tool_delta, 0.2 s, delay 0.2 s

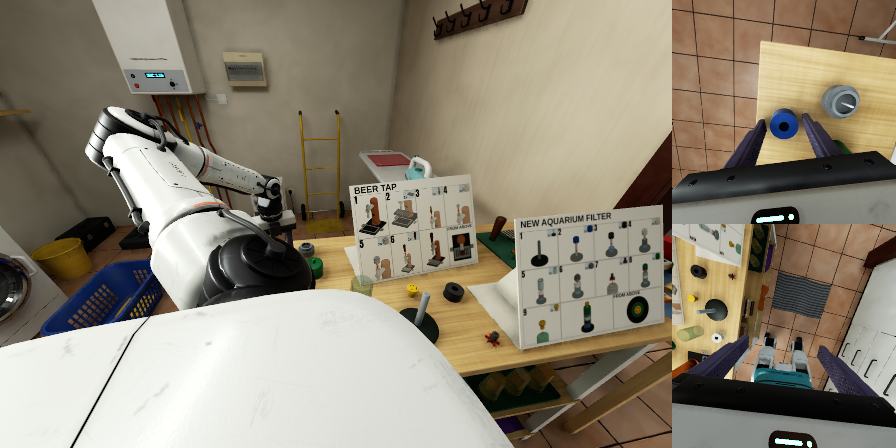R 283 150 20, 0 100 0, 23 0 -97, 128. L -189 500 569, 0 100 -1, 91 0 40, 67. Base. Head 77 32. Camera 523, 0 54 84, 100 0 0

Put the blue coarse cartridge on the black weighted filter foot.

R500500500 L500500505500501500475 B500500500
